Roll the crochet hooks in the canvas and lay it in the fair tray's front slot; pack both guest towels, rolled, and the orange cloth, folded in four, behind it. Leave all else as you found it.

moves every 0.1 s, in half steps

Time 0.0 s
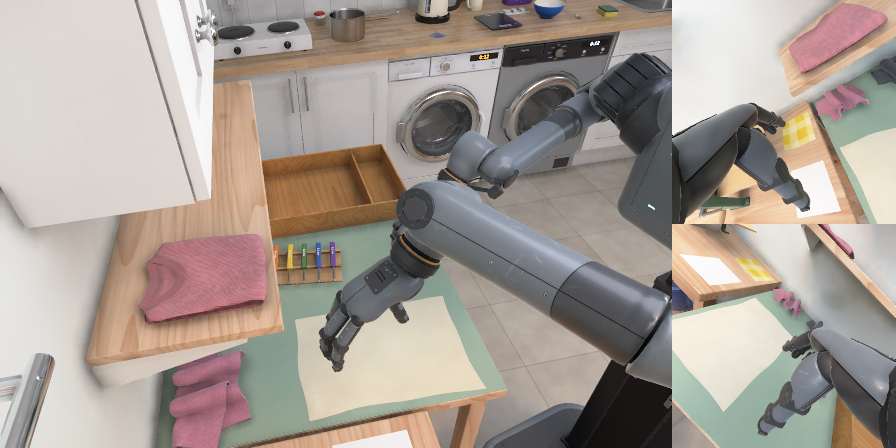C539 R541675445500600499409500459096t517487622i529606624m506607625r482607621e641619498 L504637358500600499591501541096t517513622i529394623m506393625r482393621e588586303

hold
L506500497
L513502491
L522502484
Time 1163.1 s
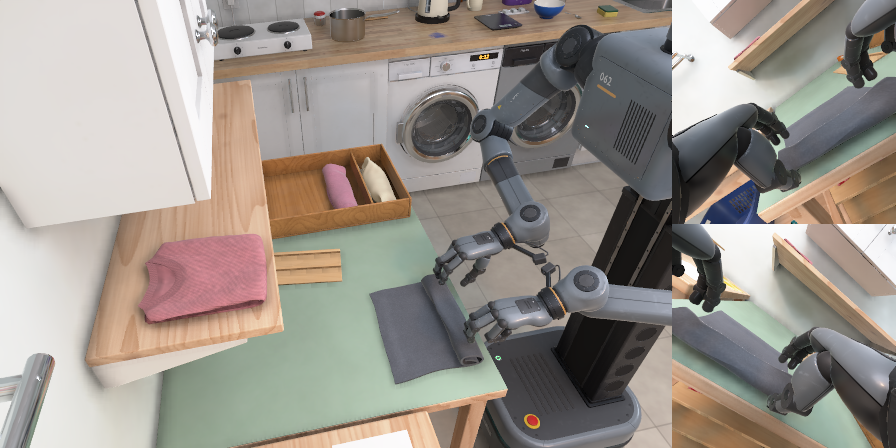C539 R559704445457589488412455483051t516513624i527580625m506581625r487540567e598661545 L567705405455589495588545517052t516488623i527419625m506419625r487460567e692658380

hold
hold
R498502500t501498500i500502500m500502500 L500502500500500498500t501501500i500499500m500499500
R498504500502500498500t501500500i500501500m500501500 L498504500t501500500
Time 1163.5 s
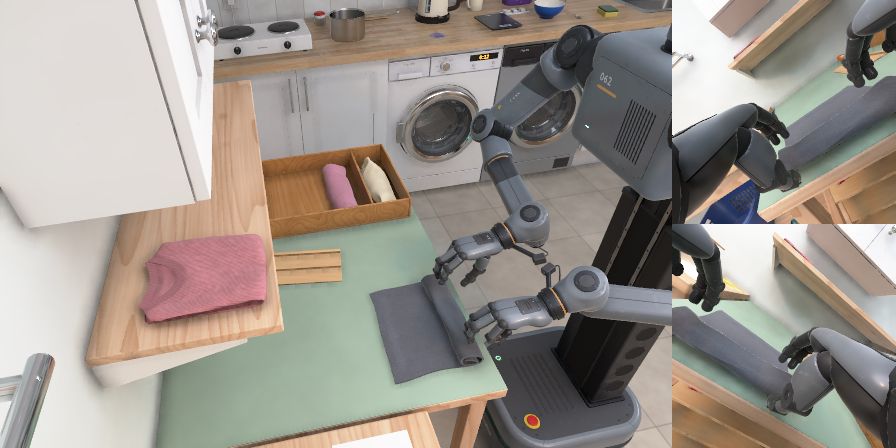C539 R559705445457589488412455483053t517512624i527581625m506581625r487540567e598661545 L567705405456589495588545517052t517488623i527419625m506419625r487460567e692658379

R496506498502500496500t500497500i500504500m500503500 L496506500500500496500t500503500i500497500m500497500
R494508499501500492500t500499500i500501500m500501500 L496508500501500492500t500501500i500499500m500499500
R494512501503500490500t500494500i501505500m500506500 L496510500503500490500t500505500i500495500m500495500
R494514501503500490500t500499500i500500499m500501500 L496512500503500490500t500501500i500499500m500499500
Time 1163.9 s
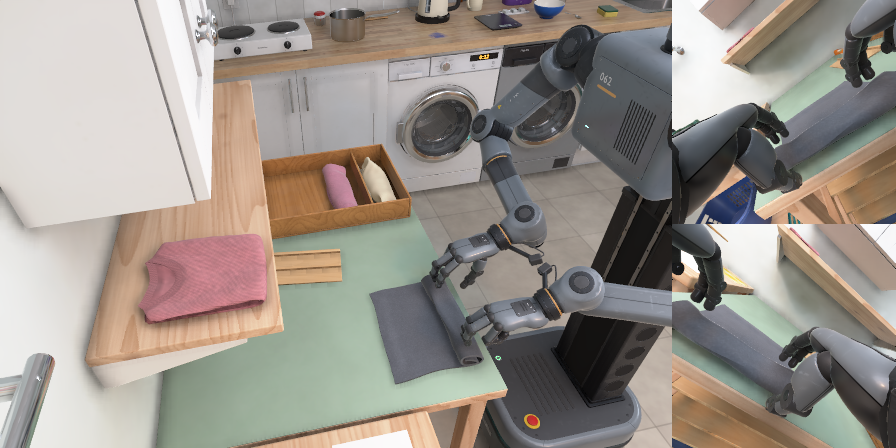C539 R558707445463592490409461482060t517509624i527585625m506585625r487540567e598661544 L566707405461592496590539517059t517491623i527415625m506415625r487460567e689658377

R494514499503500488500t500494500i501505500m500505500 L496514500501500488500t500505500i500495500m500495500
R496514498503500488500t500494500i501506500m500506500e492496497 L496516500501500488500t500505500i500495500m500495500
R498514500501500492500 L498514500501500492500t500505500
R498516500m500503500 L500514500502500496500
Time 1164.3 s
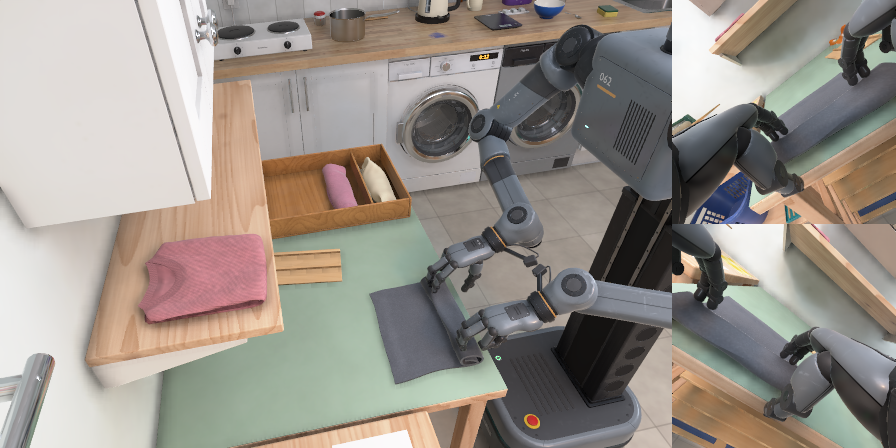C539 R558710445469595491407468482071t517503624i528590625m506591625r487540567e597660544 L566710405468595497593532518069t517496624i527411625m506410625r487460567e685658375

R500516500500500498500 L500514500
R500514500 L500514500
R500514502 L500514500e498502500
R500512500 L500512500
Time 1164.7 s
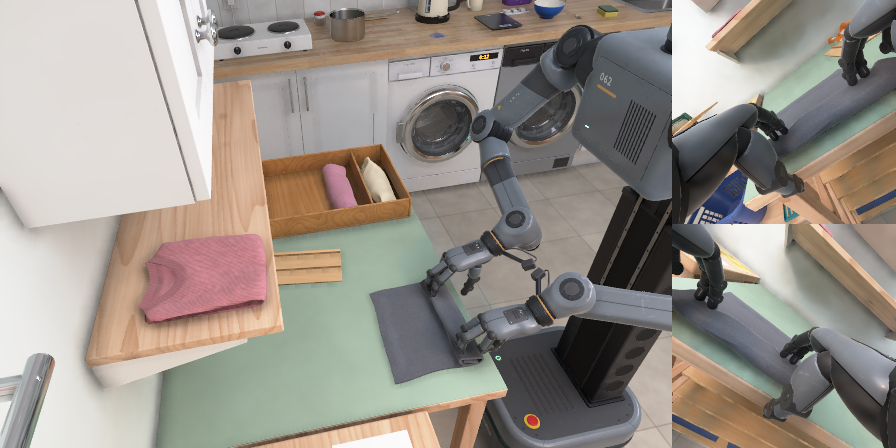C539 R558713445470595491407469482072t517503624i528591625m506592625r487540567e598661543 L566713405468595497593532518070t517496624i527410625m506410625r487460567e685659375

R500510500 L500510500
R500510500m500499500 L500508500
L500508500m500501500
hold
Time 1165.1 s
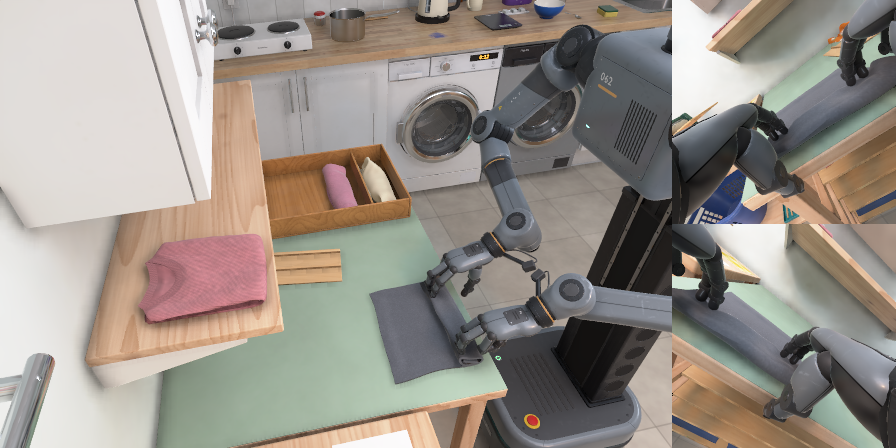C539 R558714445469595490407468482073t517502624i528592625m506592624r487540567e598661543 L566714406467594497593533518070t517496623i528410625m506409624r487460567e685659376

L500506498
hold
Lt500499500m500501500
R500506502t500502500m500498500 Li500501500
R500506502502500500500t500507500i500496500m500496500r500501498 L500506498500500500500i500500499
R500506502500500502500t500501500i500499500m500499500r500501500 L502506500t500498500i500501500
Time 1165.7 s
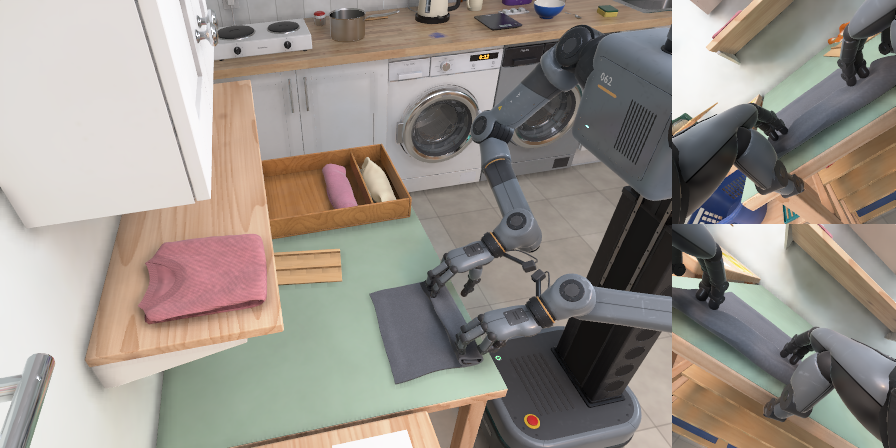C539 R558714445468594491407467482069t517505624i528591625m506590624r487540566e598661543 L566714405466594497593534517069t517496623i528410625m506410624r487460567e685659376

R502506502500502502500t500504500i500496500m500496500r500500499 L504506500500500502500t500493500i500502500m500504500r500499499
R504506504500502502500t500499500m500498501r500500501 L504506500498498504500t500497500i500504500m500503500r500499500
R504506502498500504500t500503500i500498500m500498500 L506506499498498504500t500497500i500503500
R506506503499500506500t500507500i500496500m500496500r500500498 L506506499499500506500t500494500i500506500m500504500r500500498
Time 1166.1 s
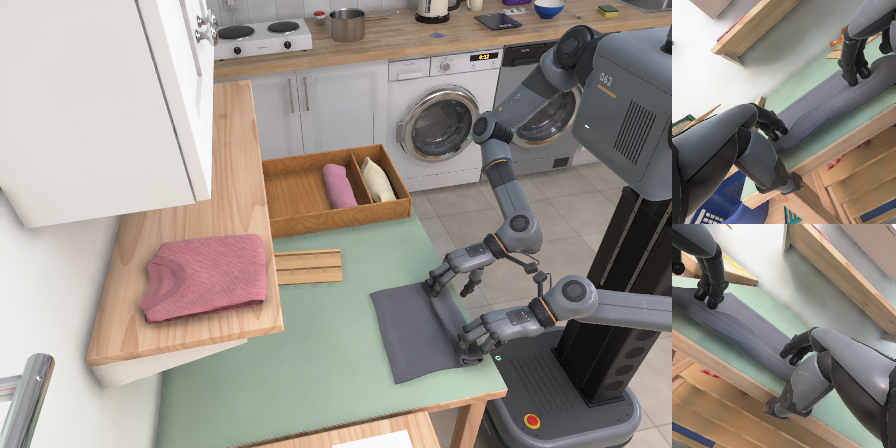C539 R559715445465593490408464482066t517507624i527590625m506589625r487541566e599662543 L567714406463593496591537518064t517492623i527412624m506411624r487459567e688660379

R508504503499500508500t500499500i500499500m500499500r500499500 L506506499499500508500t500499500i500505500m500505500r500501500
R508504503499500508500t500502500i500496500m500497500 L508504499499500510500t500498500i499506500
R508506503499500508500r500500501 L510504499499500510500t500499500m500505500r500500501
R510504501499500510500t500503500i499494500m500495500 L510506499499498508500t500497500i499505500m500505500
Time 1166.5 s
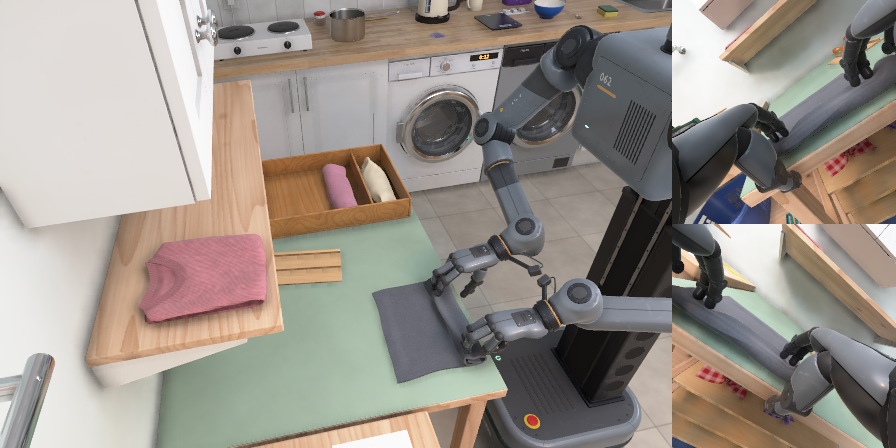C539 R560715446459591489411458483061t517510624i527588624m506588624r487540566e600663543 L568715406456590496588544517057t517489623i527416624m506414624r487460566e692661384

R510504501499500510500t500503499i499494500m500494500 L508506499497498508500t500497500i500505500m500505500
R508504503497500508500t500503500i499494500 L508504499497500510500t500496500i500505500m500505500
R508504503497502508500t500503500i499494500m500495500 L510504499499500510500t500496500i500505500m500505500
R508504503499502512500t500504500m500495500e499502494 L510506499499500510500i500505500m500505500
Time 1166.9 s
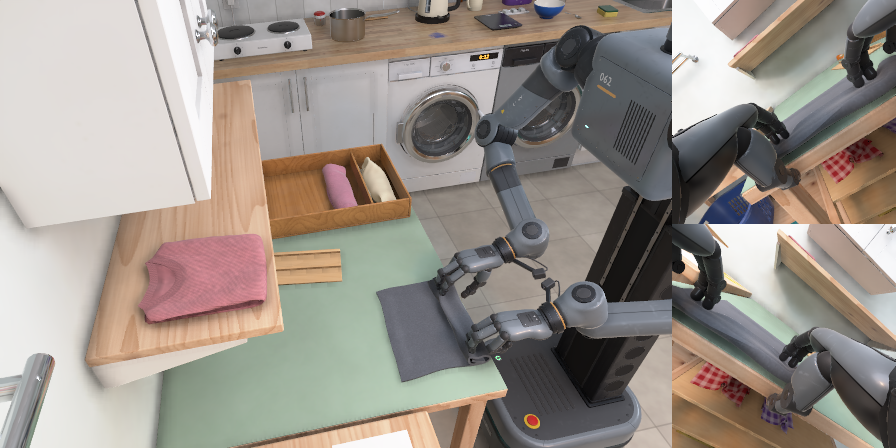C539 R562715446452587487414451484053t517513624i527583624m506584625r487540566e602663543 L569715406450586494585551516049t517484624i527420624m506418624r487460566e696661390

R508506503498500516500i500495500m500495500 L510506501497500514500t500497500i500505500m500505500
R508506501496500519500t500503500i500495500m500495500 L510508501496500519500t500497500i500505500m500505500
R510506501496500519500t500503500i500495500m500495500 L510508501496500519500t500497500m500505500
R510504501496500519500t500503500i500495500m500495500 L508506499496500519500t500497500i500504500m500505500
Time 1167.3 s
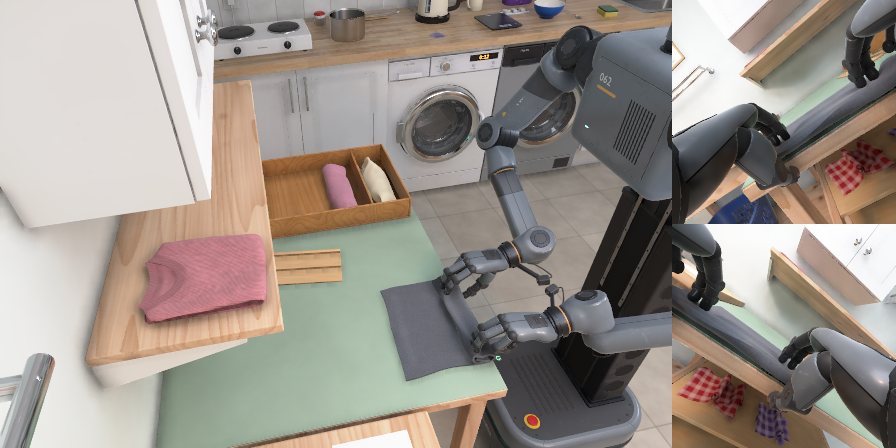C539 R563716446441579485422439485045t517517624i526579625m506580625r487540566e602664541 L571716406439579491578561515042t517481624i526424625m506422625r487460566e696660387

R508504503496500521500t500503500i500495500m500495500 L508504501498500520500t500497500i500504500m500505500
R508506503496500521500t500503500i500495500m500494500 L508506501498500520500t500497500i500505500m500506500
R508506503496500521500t500503500i500495500m500494500 L508506501496500519500t500499500i500501500m500502500
R508504501496500521500t500504500i500495500m500494499 L508504501496502519500t500495499i500503499m500503499r500500499
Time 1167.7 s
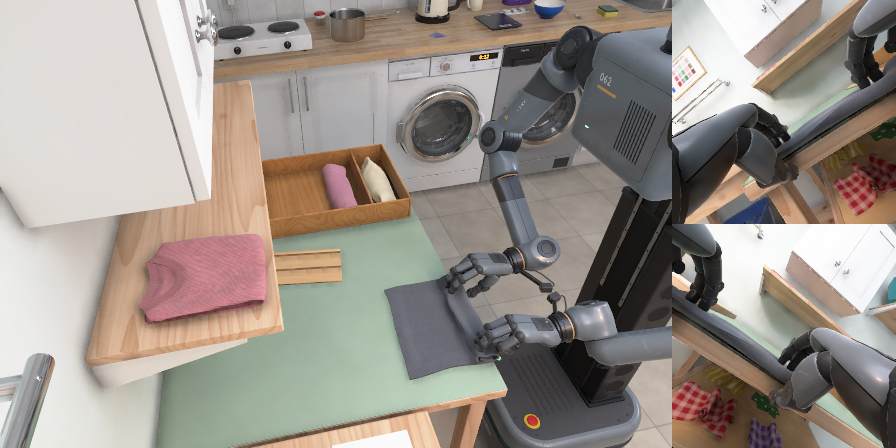C539 R564716446429569483432428487037t517521624i526575625m506575625r487540566e604666539 L572716406428569489567573513035t517478624i526427625m506425625r487460566e693658381

R508504503496500521500t500499500i500499500m500498499 L510504503496502521500t500499500i500504500m500504499r500500501
R508506501498500518500t500504499i500497499m500496498 L508506501496500519500t500497500i500505500m500506499r500500501
R508506501498500516500t500502500i500496500m500496500 L506504499498500516500i500504500m500505500
R506504501497500514500t500504500i500495500m500495500 L506504501497500512500t500501500i500501500m500501500
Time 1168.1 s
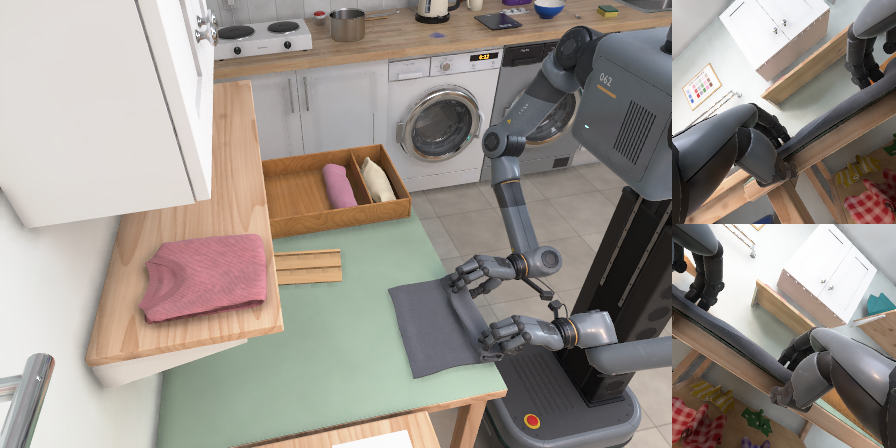C539 R566717447420558482443418489032t517524623i526572625m506572624r487540566e606667536 L574716406419557488556582511029t517475623i526430625m506429625r487460567e690659379

R504502502497500510500m500495500 L504504502497500510500t500496499i500504499m500503499r500500499
R504502502497500508500i500498500m500498499 L502502502499500508500t500499500i500503500m500504500
R502502502499500506500t500506499i500496499m500496499r500500499 L502502500499500506500t500498500m500502500
Rt500501500i500498500m500498500r500500501 L502502500t500495499i500504499m500504499r500500498
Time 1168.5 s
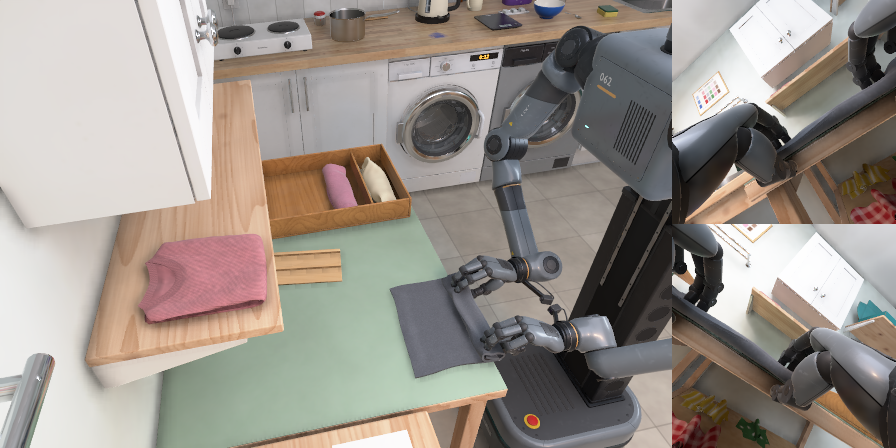C539 R566717447416551480449414491027t517527623i526570625m506571625r487540566e606668534 L574716407415551487551586510027t517473623i526431625m506430625r487460566e688660380

R500502500t500504499i500496499m500495499r500500499 L500502500500500502500t499500500i500502499m500502499r500500501
Rt500498501i500497500m500497500r500500501 Lt500496499i500504499m500505498r500500499
Rt500502500i500497499m500497499r500501500 Lt500503501i500501500m500502500r500500501
R500500500t500506499i500495499m500495498r500500498 L500500500t500499500i500502500m500502499
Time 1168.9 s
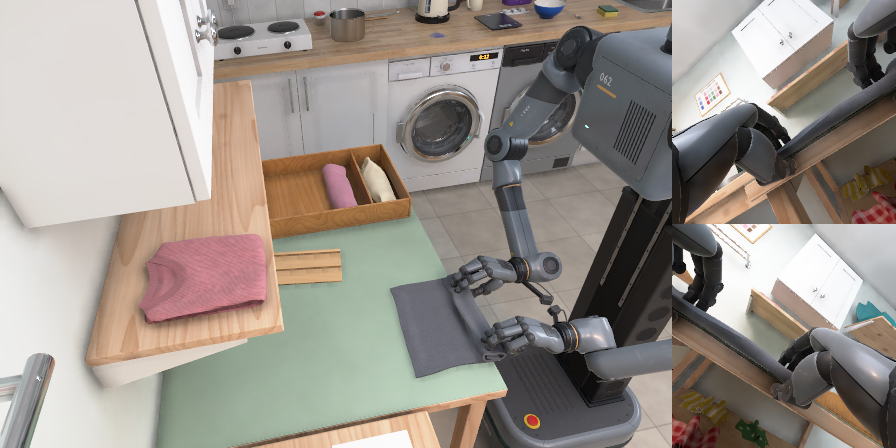C539 R567717447416551480450414491025t517528623i526569625m506570625r487540566e606668534 L574717407415551487550586510023t517471623i525432624m506431624r487460566e688660380

Rt500498500i500498500m500497499r500500501 Lt501494499i500504499m500505499r500500498
Ri500498500r500499501 Lt501489498i499506499m500507498r500500497
Ri500498500m500497500 Lt500504501i500501500m500502500r500500501
hold
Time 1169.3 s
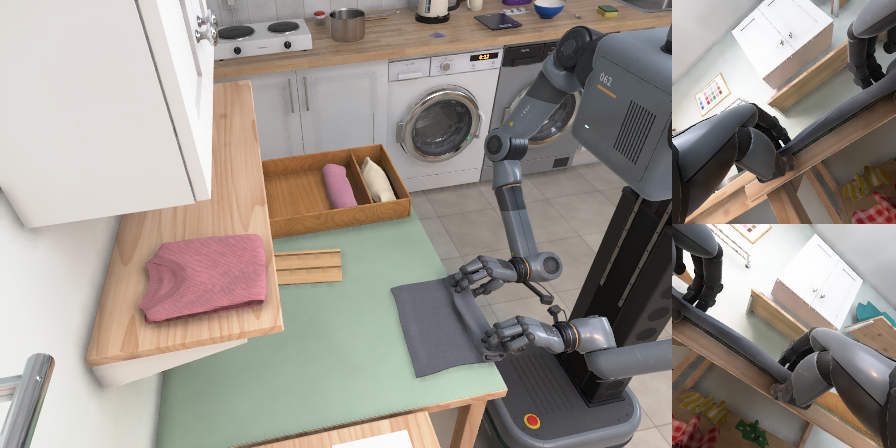C539 R567717447416551480450414491025t517527623i525568625m506569625r487540567e606668534 L574716407415551487550586510016t517466622i525433624m506433624r487460564e688660380

Lt499510501
Ri500497499m500496499 Lt500504500
Lt500501500
R500502500500500502500t500501500m500497499 Lt500497500
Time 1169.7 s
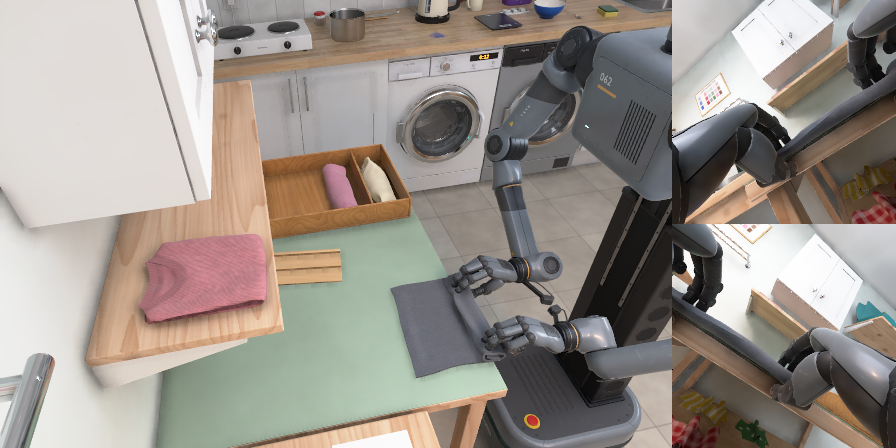C539 R567716447416551480450414491025t517527623i525568625m506568625r487540567e606668534 L574716407415551487550586510026t517475623i525432625m506433625r487460567e688660380

Rt500506499i500496499m500496498r500501499 L500500500t500493499i500503499m500503499r500500499
R500500500500500502500t500501500i500499500m500499499r500501500 L500500500500500502500t500499500i500501500m500501500r500501500
R500500500500500502500t500503499i500498499m500497499 L500500500t500497500i500502500m500503500r500500499
R500500500500500502500t501506498i500496499m500495498r500500497 L500500500500500502500t501494498i500505499m500505498r500500498
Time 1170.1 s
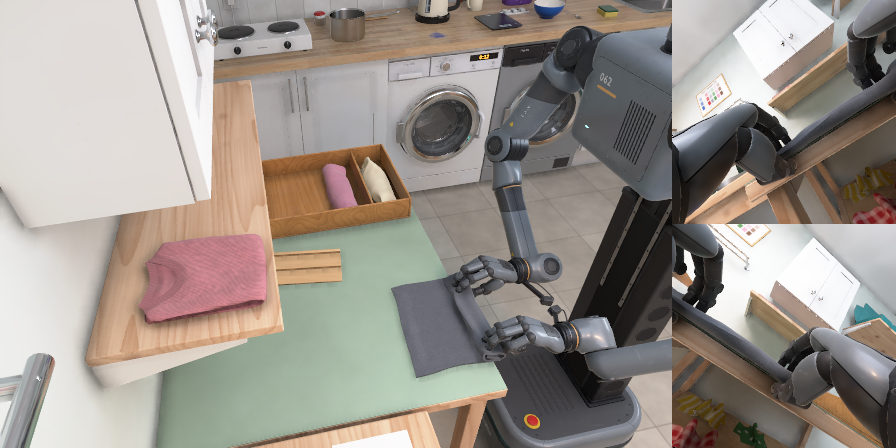C539 R567716447415549480452413491021t517529623i525567624m506568624r487541567e607668533 L574716407414550487549587510022t517471623i525433625m506433625r487460566e688660380

R502500500500500502500t501510497i500494499m500493498 L502500500498500502500t501489497i499507498m500507497r500500497
R502500500500500504500 L502500502498500502500t501490497i499507498m500507497r500500497
Rr500500497 L500498500500498502500m500506499r500500497
R500498500498500502500i500495499m500495499 L500498500500498502500m500505499r500500497
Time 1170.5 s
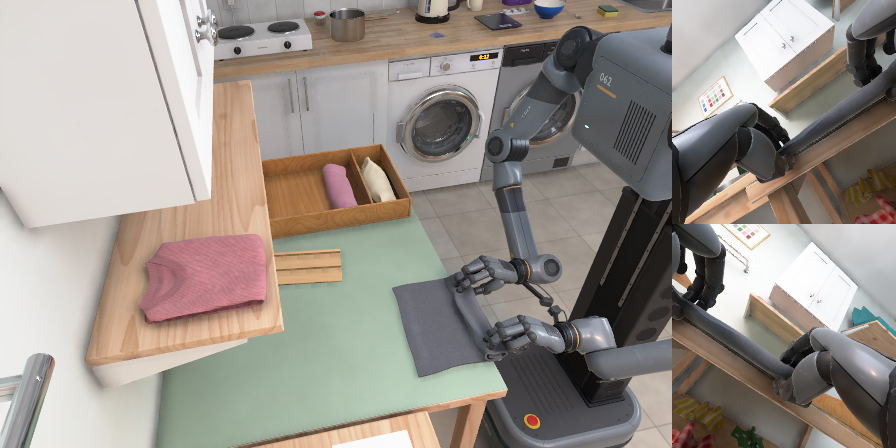C539 R567716447414547480454412491012t518536621i525565624m506565624r487541563e607668532 L575716407413548487547588509010t518463621i525436624m506436624r487460562e688661380

R500498500498500502500t500504500r500500497 L500500500500500502500r500500497
R500498500m500494499r500500497 L500500500500500502500i500505499m500505498r500500497
R500498500500500502500t500505499i500495499m500494498 L500498498498500502500r500499497
R500498500t500505499i500494499m500493498r500501497 L500498500498500502500t500495499
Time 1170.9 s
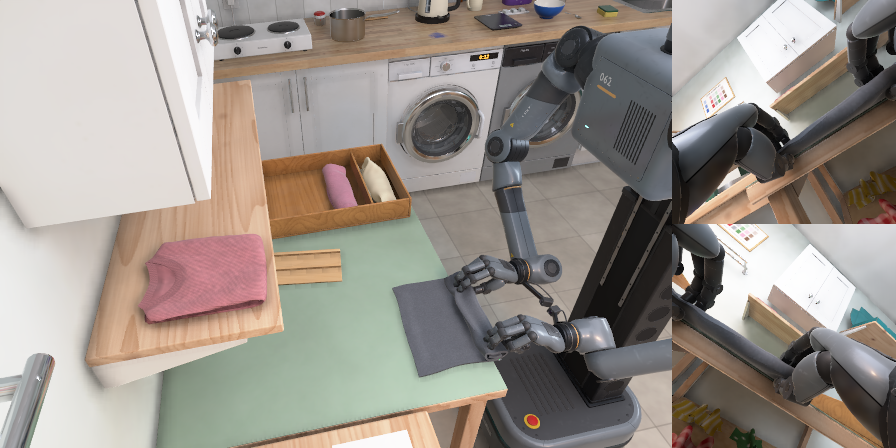C539 R567715447413546480455411491010t518537622i525564624m506563624r487541559e607668532 L575715407412546486546589509009t517463621i525437624m506437624r487460559e687661380

R500498500500500502500t500506499 L500498500500500502500
R500498500498500502500i500494499 L500498500500500502500r500499499
R500498500498500502500i499494498m500494498r500501499 L500498500500500502500i500505499m500505499
Rt500507498i499493498m500493498 L500498500500500502500t501495499r500499499
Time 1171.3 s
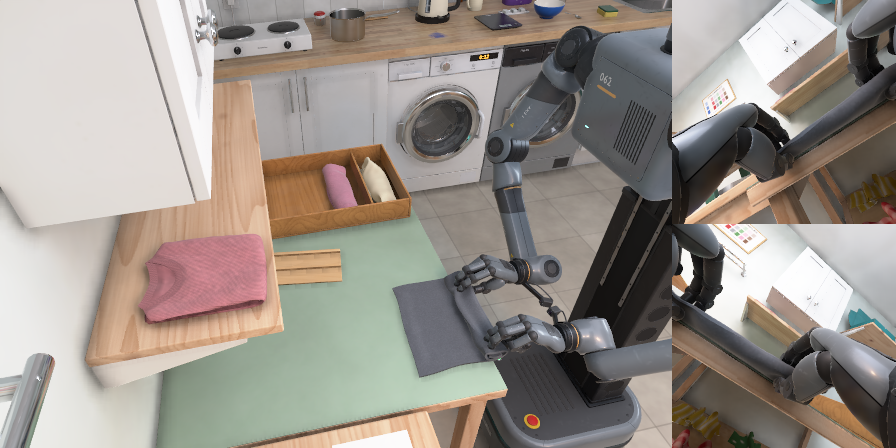C539 R567715447413544480457410492008t518537622i525563624m506562624r487542557e607668532 L575715407412545486544589509008t517462621i525438624m506438624r487458557e687661380

Lr500499499
Lt501494499i500505499m500505498
Rt501508497m500493497 Li500506499m500506498
Lt501494498
Lt501493498i499506498m500506498
Li499506498m500507498
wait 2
Lt501492497i499507498
hold
R500500500
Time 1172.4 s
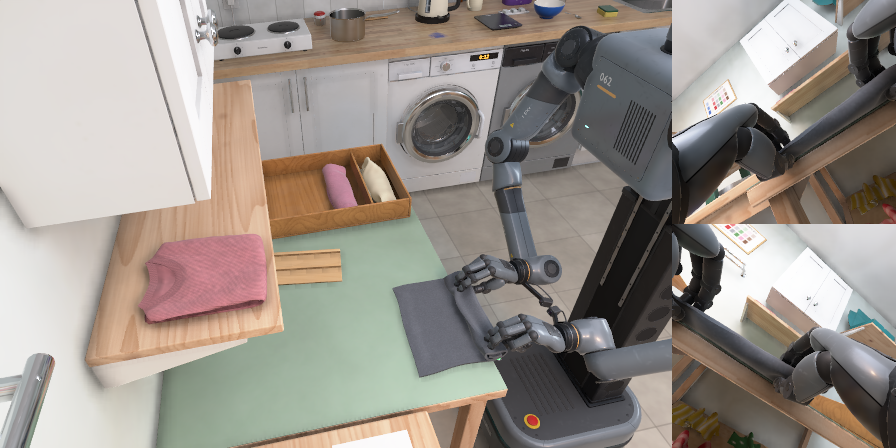C539 R567715447412544480457410492008t517537622i525562624m506561625r486542556e607668532 L575715407411544486544590509006t517463622i525440624m506440625r486457556e687661380

R500496500502500496500e492496501 L500498500500500496500t501492498
R500494500503500492500 L500494498501500492500
R500492500503500488500 L498492498503500488500
R498490500503500486500 L498490500505500485500t501491497
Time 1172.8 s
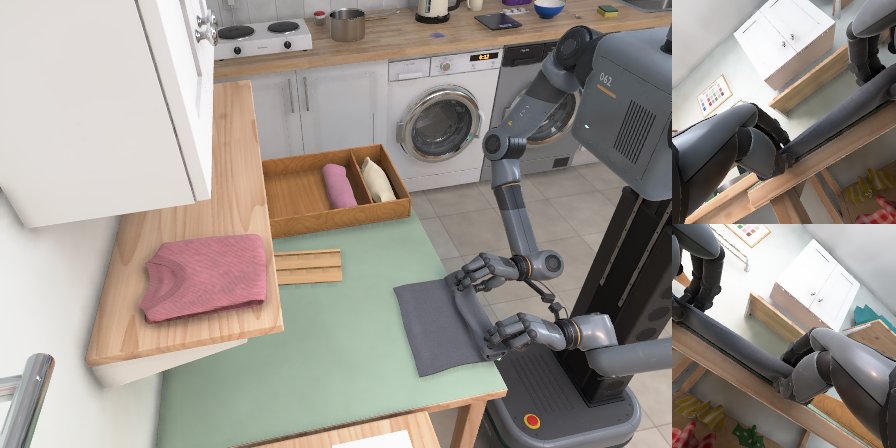C539 R567714447416551481450414490007t518537622i525562624m506561624r486542556e605667534 L574714407415551487550586510006t517463622i525440624m506440625r486457556e689659379

R500486500502500482500 L500486500504500481500
R500484500504500477500 L500484500504500477500
R498484500505502475500 L498484500503500476500m500506497e531486507
R496484500505502471500 L498484498505500473500e534490517
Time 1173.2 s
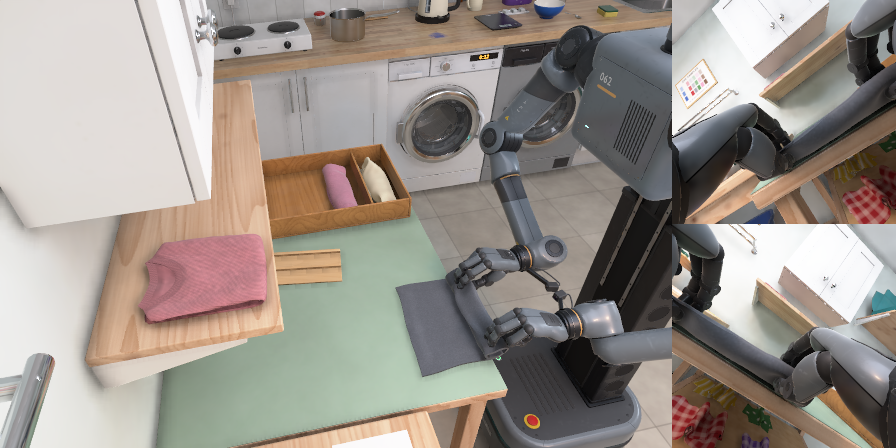C539 R567711447426565483436424488007t518537622i525561624m506560624r486542556e604666539 L574711407425565489564576512006t517463622i525441624m506441624r486457556e694656379

R496484500507500467500 L496484498507500469500
R494484501507500467500 L496484498507500467500
R494486501505500469500e490490517 L496484498505500467500e533512569
R494486499505500469500 L494484497505500469500e518516558
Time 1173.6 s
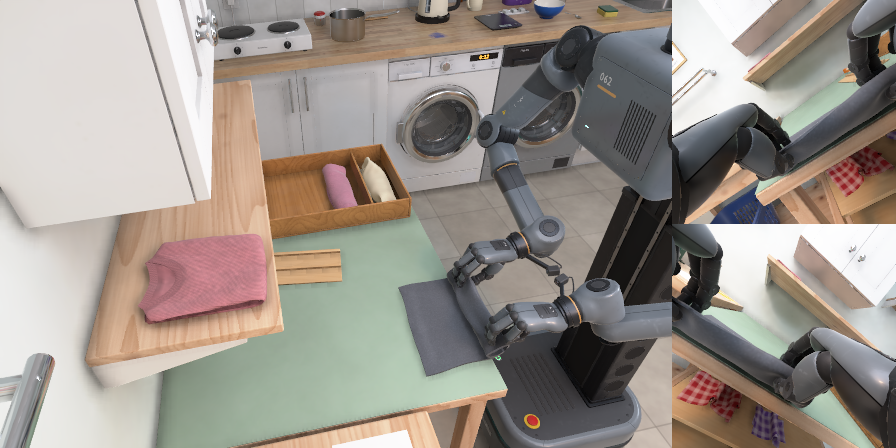C539 R567708447445582486419443485007t518537622i525561624m506559624r486542556e603664544 L574708407444582493581557516005t517463622i525441624m506441624r486457556e702657389

R492488499507500471500 L492486497505500471500e495508511
R492490499507500471500 L492492499505500471500
R490492497507500469500 L492496497507500467500
R488492497507500467500 L490496497506500465500
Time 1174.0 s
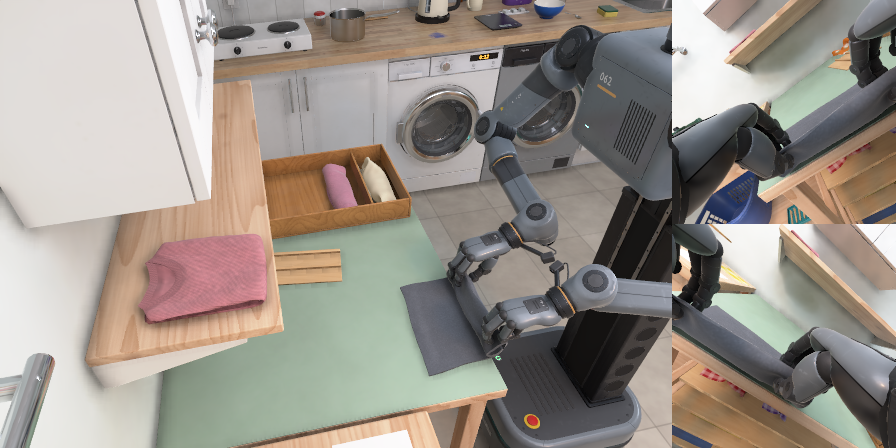C539 R565707446466593490408464482007t518536622i525561624m506559624r486542556e601662545 L573706406463593497591537517005t517463622i525441624m506441624r486457556e697657383

R486492497506500465500 L490496499506500463500
R486492499506502465500e485494493 L488496499506500461500
R486494497506502465500e481492490 L486496499508500461500
R486496497506500463500 L486496497508500463500
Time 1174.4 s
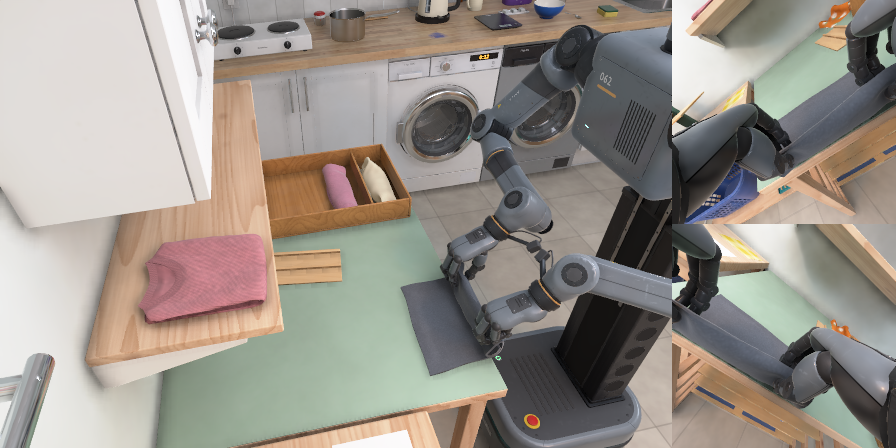C539 R563706446492600495402491481007t518536622i525560624m506559623r486542556e598661544 L571705406491600502598509518005t517463622i525442624m506442623r486457556e682656370

R484498498506500463500 L486498497506500463500
R484498498508500463500 L484498498506500463500
R484500498508500463500 L484500498508500463500
R481502496506500465500 L484502498508500463500
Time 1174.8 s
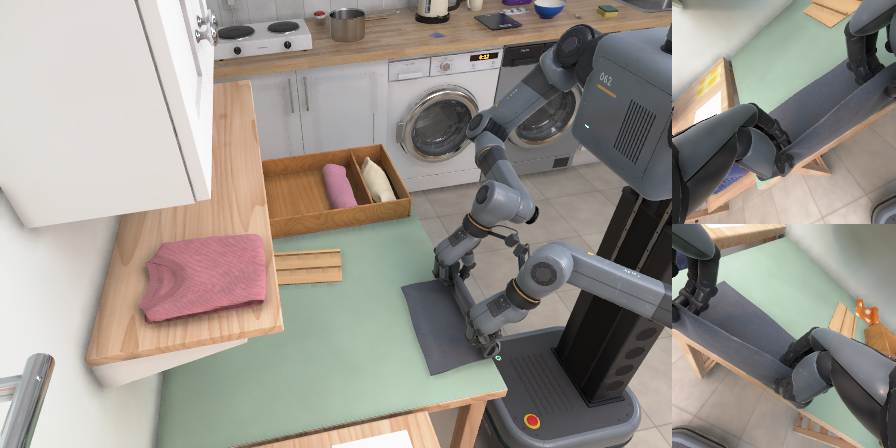C539 R561705446519598501404519482007t518536622i525560624m506558623r486542556e595660540 L568706406518598507596481518005t517463622i525442624m506442623r486457556e667656366

R481502496506500465500 L482502498508500463500
R484502498506500465500 L482502498506500465500
R483502496506500463500e475486468 L482502498506500465500
R482502498508500463500 L481502496506500465500
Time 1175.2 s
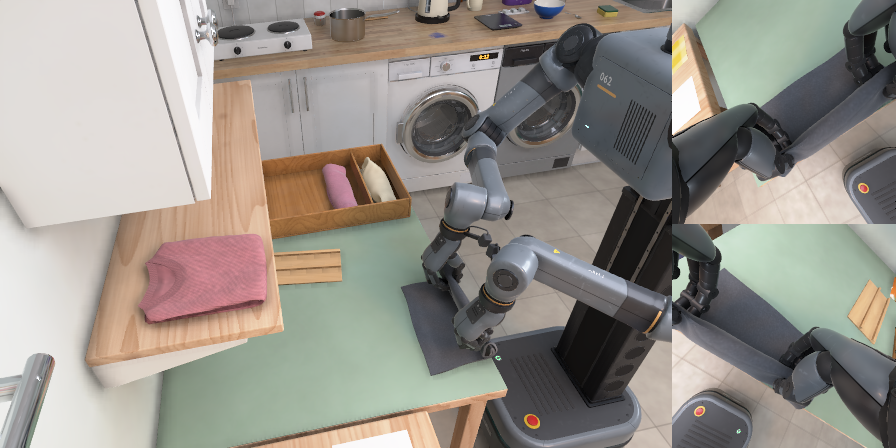C539 R558706445545589506413546483007t518535623i525560624m506558623r486542556e590658533 L565706405544589512588455517005t517463622i525442624m506442623r486457556e651656367

R482504498507500467500 L482502498507500467500
R483506496505500469500 L484504498507500467500
R486506497505500471500 L484508498507500469500
R486508497505500471500 L484510498505500471500
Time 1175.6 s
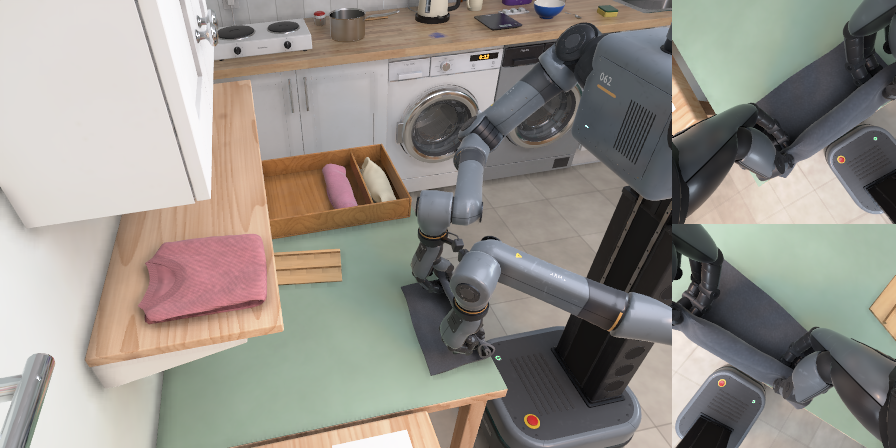C539 R555707444565575509426566485007t518535623i525560624m506558623r486542556e586655525 L562707404564575516574434514004t517463622i524442624m506442623r486457556e637656370

R486510497505500473500 L486508497505500475500
R488508497504500477500 L488508497504500477500
R490508499504500481500 L492510499504500481500
R492508499505500485500 L494508499503500486500
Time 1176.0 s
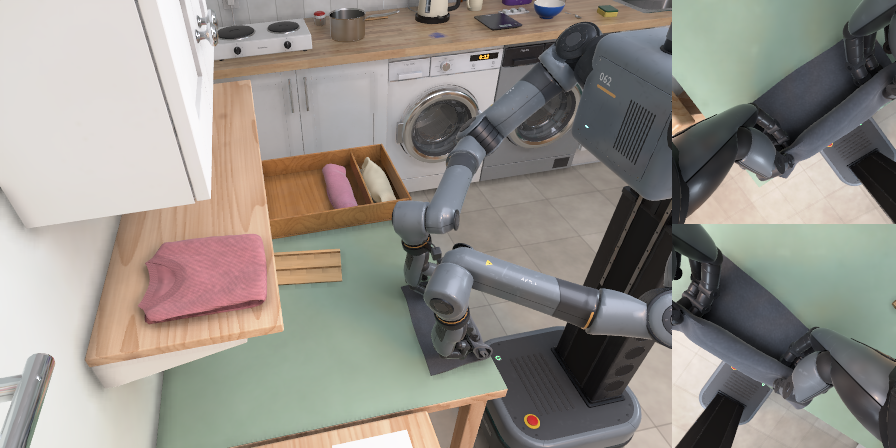C539 R552708444577563512438578488007t518535623i525560624m506558623r486542556e583652517 L560708404575563518562422512004t517463622i524442624m506442623r486457556e627654374

R496506498503500490500 L494506499501500490500
R498504500501500492500e489486491 L496504498501500492500
R498500500e488488499
hold
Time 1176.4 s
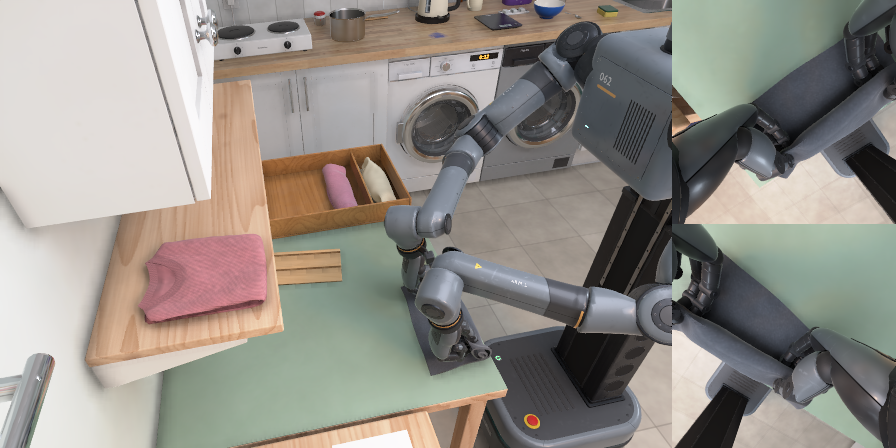C539 R552709444580559512442581489007t518535623i525560624m506558623r486542556e581649515 L559709404579559519558419511004t517463622i524442624m506443623r486457556e624654376

L500498502500500500500
hold
L500500500
hold
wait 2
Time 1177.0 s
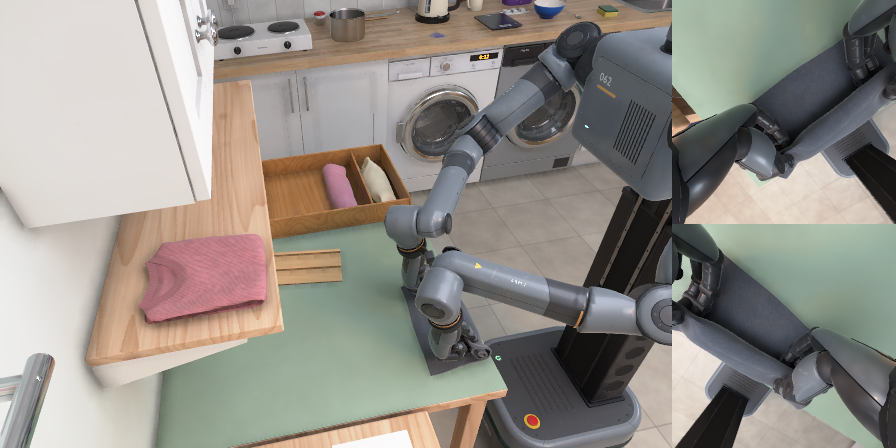C539 R552709444580559512442581489007t518535623i525560624m506558623r486542556e581649515 L559709404579559519558419511004t517463622i524442624m506443623r486457556e624654376

R500498500500502502500 L500498500498500502500
R500498500498502504500 L500498500498500504500
R498498500498500504500 L500496500499500506500t501491497m500503499
R498496500499500506500m500497499 L500496500499500506500i500503499
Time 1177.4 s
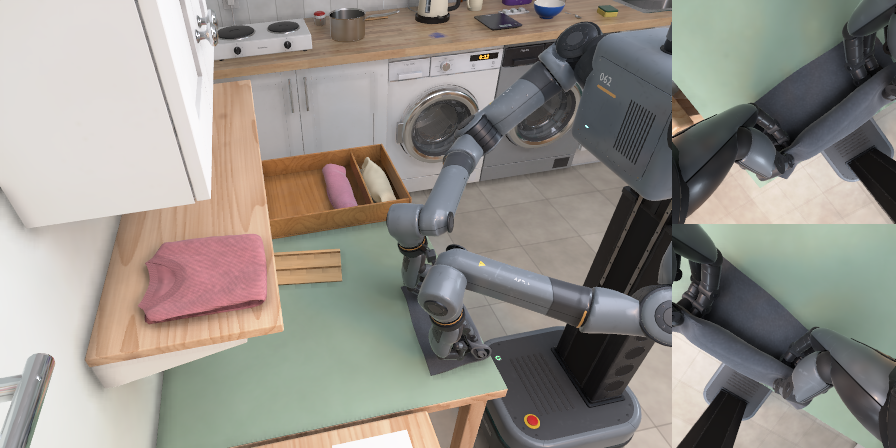C539 R552708444578562511439579488007t518535622i525560624m506558623r486542556e581649516 L559708404576562518561422512004t517463622i524442624m506442623r486457556e625654375

R498496500499500506500t500507498i500497500m500498500r500500502 L498498498499500506500t501494499i500502500m500502500r500501502
R498498500499500506500t499500500i500501501m500502501r500499505 L498496498499500506500t500501500i500498501m500498501r500501505
R496498500499500508500t499495501i500504501m500506501r500497507 L496496500499500508500t500507501i501494501m500494501r500503507
R496498500499500508500i500503500m500505501r500498508 L496498500499502510500t500504501i500497501m500497501r500502507
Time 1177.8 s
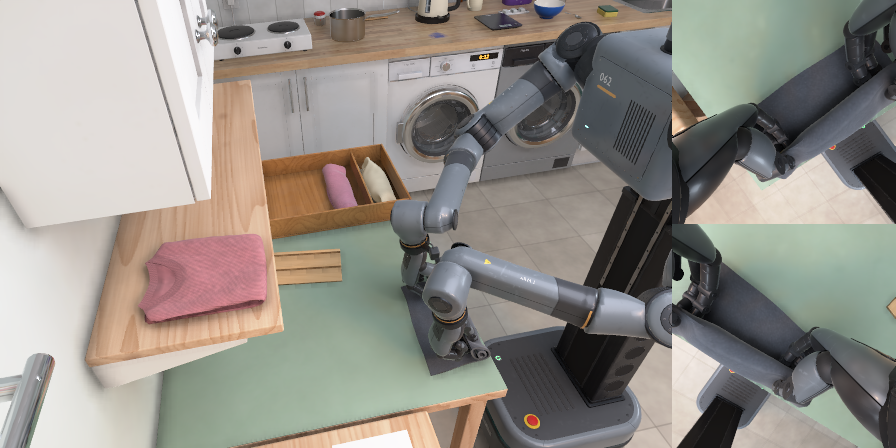C539 R551708444574566511435575488014t517532623i525563625m506562624r487540562e581650518 L558708404573567517565425513012t517467623i525438625m506438624r487460562e627654374

R496498498497500510500t500493501i500505500m500506501 L494498499497502512500t500508500i501494500m500494500r500500506
R492498499497502514500t500497500i500502500m500502500 L492500499497500514500t500503500i500498500m500498500r500500503
R490498499498502516500t500497500i500503500m500502500 L490500499497498514500t500504500i500496500m500496500
R488498497498500516500i500501500 L490498497498500516500t500501500i500498500m500498500
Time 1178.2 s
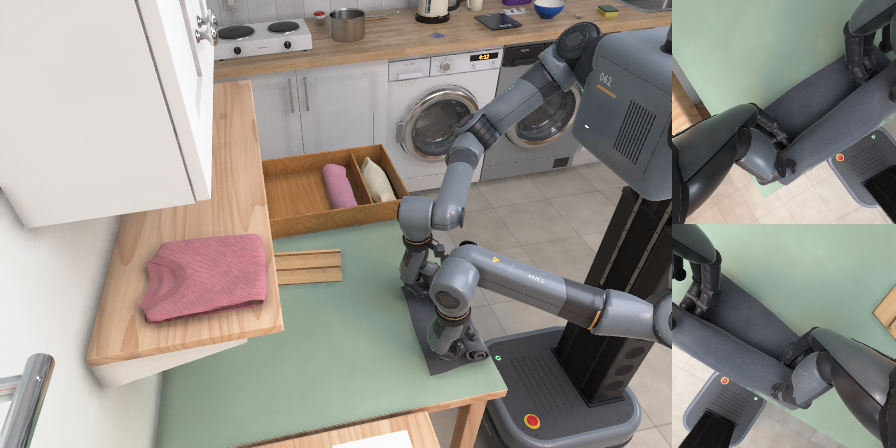C539 R548708443566574509427567487022t517528624i525566625m506566625r487540566e582651521 L556708403565574516573433514021t517472624i525434625m506434625r487460566e629655373

R490500499498500516500t500498500i500502500m500502500 L492498497496500517500t500503500i500497500m500497500
R494500499496500517500t500498500 L494500499496500517500t500502500i500499500
R498496500496500521500t500497500i500502500m500503500 L498496500496500521500t500503500i500498500m500497500e527500485
R502490502495500527500t500498500m500502500 L504490502495500527500m500498500
